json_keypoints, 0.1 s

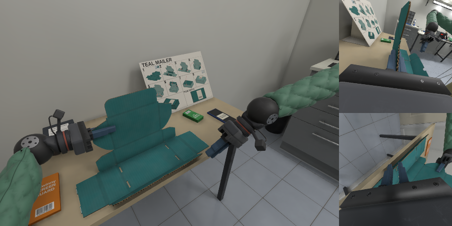R 661 -10 83, 23 70 -68, -3 71 71, 16. L 874 254 162, 4 -100 -9, -100 -5 3, 3. Base. Camera 385 313 504, 73 -43 -54, -52 -85 -2
{"right": {"points": [634.3, -93.3, 164.9, 662.0, -22.5, 70.3, 660.9, 2.7, 95.6]}, "left": {"points": [869.2, 373.3, 172.2, 863.0, 253.3, 162.1, 885.5, 254.4, 161.5]}, "base": [0.0, 0.0, 0.000]}

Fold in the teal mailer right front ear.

{"right": {"points": [642.1, -90.5, 136.4, 669.5, -14.1, 47.5, 668.8, 0.0, 61.6]}, "left": {"points": [869.8, 373.2, 169.5, 864.6, 253.3, 159.3, 884.5, 254.1, 158.6]}, "base": [0.0, -0.1, 0.000]}
